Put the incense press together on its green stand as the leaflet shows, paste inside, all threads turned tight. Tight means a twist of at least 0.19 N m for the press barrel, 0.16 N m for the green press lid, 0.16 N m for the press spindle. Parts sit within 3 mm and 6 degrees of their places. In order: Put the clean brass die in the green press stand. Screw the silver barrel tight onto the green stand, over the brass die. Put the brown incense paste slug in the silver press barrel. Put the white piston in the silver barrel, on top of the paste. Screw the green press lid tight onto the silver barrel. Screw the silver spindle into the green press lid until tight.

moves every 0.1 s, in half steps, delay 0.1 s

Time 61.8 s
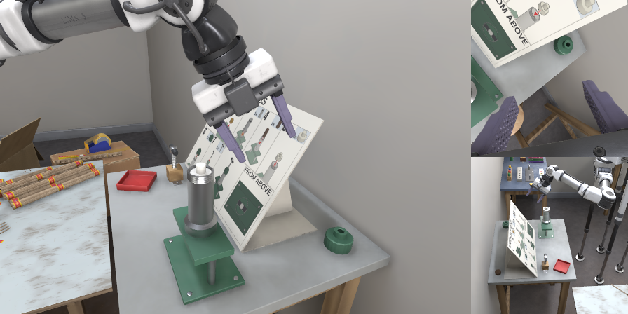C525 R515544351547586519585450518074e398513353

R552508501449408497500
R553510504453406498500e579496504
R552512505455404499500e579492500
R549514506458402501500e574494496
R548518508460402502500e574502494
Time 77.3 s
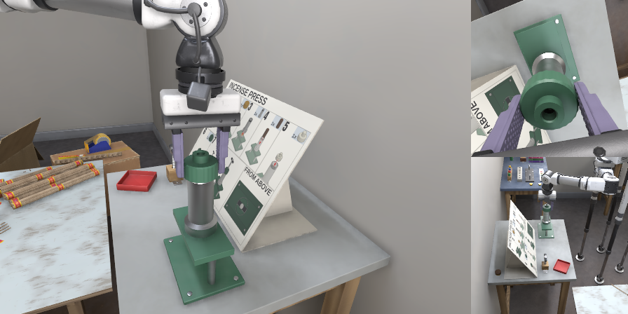C525 R488557352499600500402499479055e398492350

R500500500498616499500
R500500500498616499500e497526505
R500500500499614497500
R498500499499614497500e498522503
R497500501498614499500
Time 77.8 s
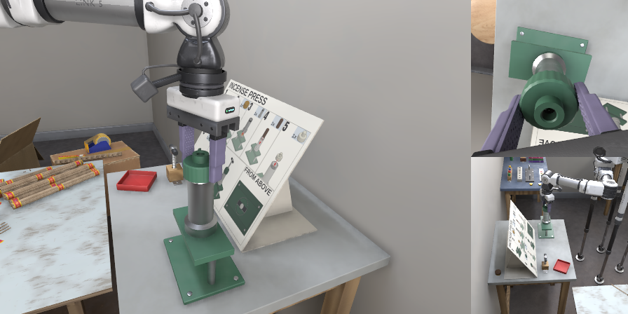C525 R488557352499600500433499574055e398499352

R497500501498616499500e496518502
R497500501498616499500
R497500501498614499500e499516502
R496500502497614501500
R498500503497614501500e501520503
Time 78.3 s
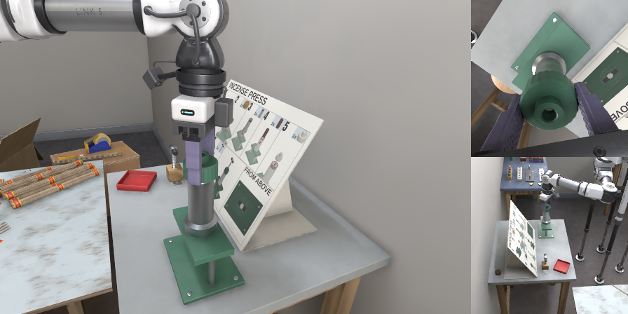C525 R488557352500600501531499595055e398504353

R498500503499616502500
R498500503500616500500e502510501
R498500503500614500500
R499500504500614500500e502510501
R499500504500614500500
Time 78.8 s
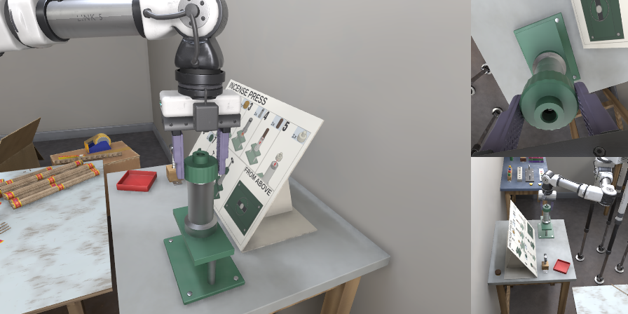C525 R488557351500600500598500521055e398508353

R499500504500614500500e502510501
R499500504500614500500
R499500504500616500500e502510501
R502500504498598499500
R502500504498554499500
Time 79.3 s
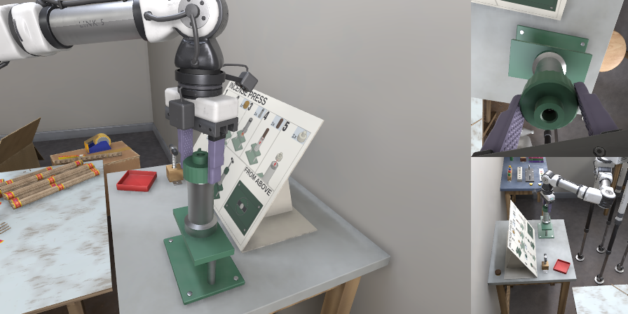C525 R487557351500600500567500426055e399512353

hold
R502500504499502497500
hold
hold
R500500500500500500500
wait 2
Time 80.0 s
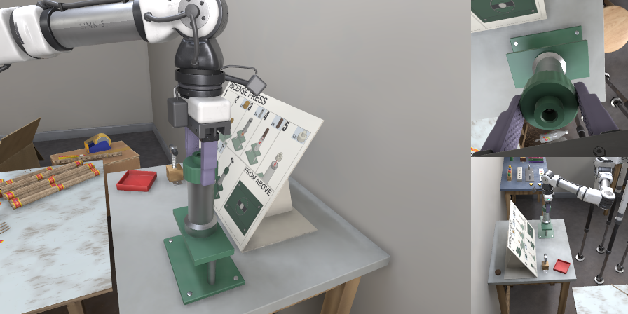C525 R487557351500600500547500412055e399513354

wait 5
R500500500500500500510
R500500500500500500509
hold
hold
hold
hold
R500500500500494500500
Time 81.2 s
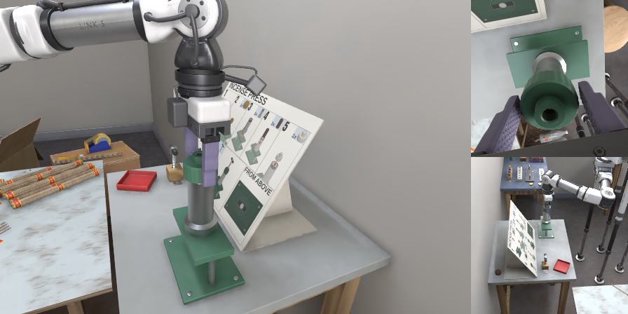C525 R487557352499600500547500412064e399513354

R502500501500456500500
R502500501500414500500e500496500
R502500501500392500500
R501500503500386500500e498486499
R499500502500384500500
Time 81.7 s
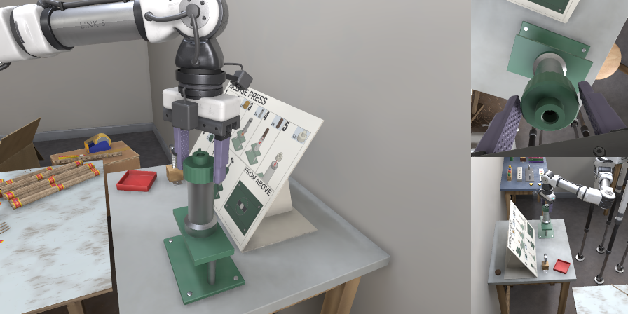C525 R488557352500600500589500455064e399512354

R500500500502384501500e498486499
R500500500500386500500
R500500500500386500500e501484498
R500500500499384502500
R500500500499384502500e501480498
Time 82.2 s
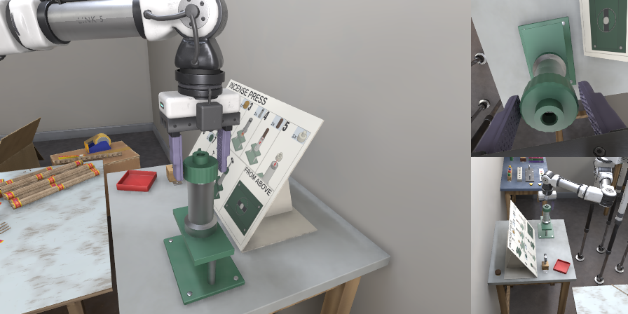C525 R488557352500600500577500564064e398508353

R500500500500386500500
R499498502502386501500
R500500500502386501500e501484498
R500500500500384500500
R500500500500384500500e499480497
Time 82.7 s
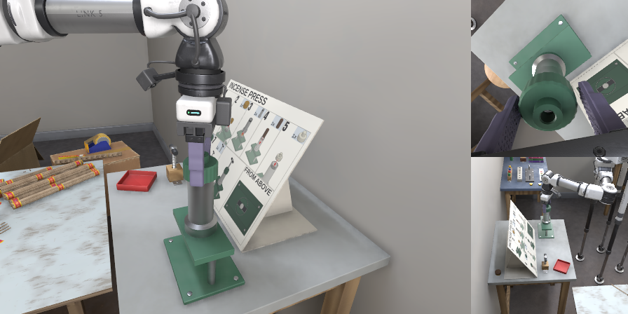C525 R488557352500600500484500599064e398504353

R500500500499386502500
R500500500499386502500e499480497
R500500500500384500500
R500498500500384500500e496476495
R500500500500386500500
